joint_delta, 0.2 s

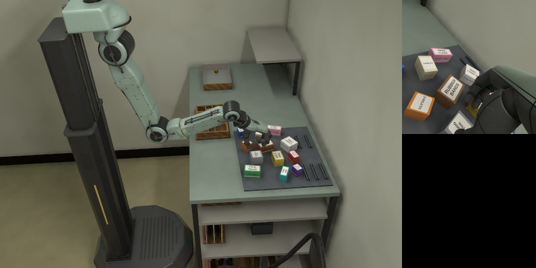R joints 9 11 104 15 -80 -24, 630 -23 100, 3 -1 -100, 96 27 2, 51, tips 19 21 149, 31 91 149, 8 91 150, -14 48 80. Torso joints 716. Base. Camera 359 -1313 1178, 1 79 -61, 100 -5 -5

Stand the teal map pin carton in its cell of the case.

R514540444424538613500t500500500i500500500m500499500r500500500 B500500500
